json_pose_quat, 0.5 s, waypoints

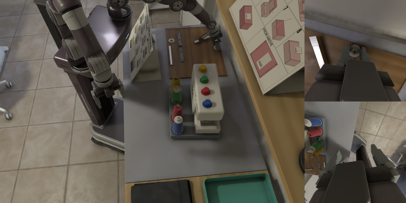R 275 -327 377, 0 0 -100, -64 -76 0, 94. L 571 498 28, 32 19 -93, 51 -86 0, 35. Base. Camera 696 -778 1226, -25 49 -83, 92 39 -5
{"right": {"position": [0.275, -0.327, 0.377], "rotation": [0.001, -0.939, 0.343, -0.001], "gripper": 0.094}, "left": {"position": [0.571, 0.498, 0.028], "rotation": [0.052, -0.947, -0.261, -0.181], "gripper": 0.035}, "base": [0.000, 0.000, 0.000]}

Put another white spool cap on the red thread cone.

{"right": {"rotation": [0.002, -0.939, 0.343, -0.001]}, "left": {"position": [0.570, 0.497, 0.028], "rotation": [0.051, -0.946, -0.262, -0.185], "gripper": 0.012}}
